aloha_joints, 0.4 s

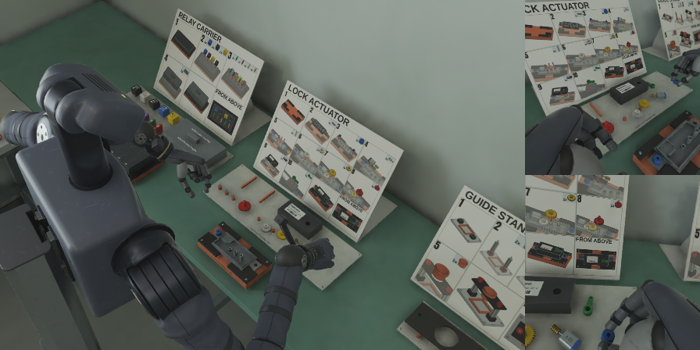R joints 12 26 -36 106 11 -56 65, 519 -93 60, 11 44 -89, 98 -21 2, 4, tips 15 33 124, 16 59 126, 7 44 67, -10 40 59, -21 39 53. L joints -25 59 -4 125 71 -36 21, 364 219 123, -10 -58 -81, -98 18 0, 14, tips 15 -26 125, 16 -67 125, 6 -44 74, -10 -40 66, -22 -39 60. Torso joints 847. Camera -113 -804 1388, 38 56 -73, 82 -57 -1
[-0.444, 1.038, -0.064, 2.177, 1.239, -0.628, 0.375, 0.15, 0.015, -0.026, 0.125, 0.016, -0.067, 0.125, 0.006, -0.044, 0.074, -0.010, -0.040, 0.066, -0.022, -0.039, 0.060, 0.213, 0.459, -0.637, 1.841, 0.183, -0.985, 1.136, 0.04, 0.015, 0.033, 0.124, 0.016, 0.059, 0.126, 0.007, 0.044, 0.067, -0.010, 0.040, 0.059, -0.021, 0.039, 0.053, 0.847]

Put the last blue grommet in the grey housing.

[-0.447, 1.039, -0.061, 2.179, 1.238, -0.627, 0.376, 0.15, 0.015, -0.026, 0.124, 0.015, -0.067, 0.125, 0.006, -0.044, 0.074, -0.010, -0.040, 0.066, -0.022, -0.039, 0.060, 0.055, 0.454, -0.718, 2.062, 0.033, -1.061, 1.188, 0.00, 0.017, 0.045, 0.121, 0.018, 0.048, 0.122, 0.007, 0.044, 0.063, -0.011, 0.042, 0.057, -0.021, 0.040, 0.051, 0.846]
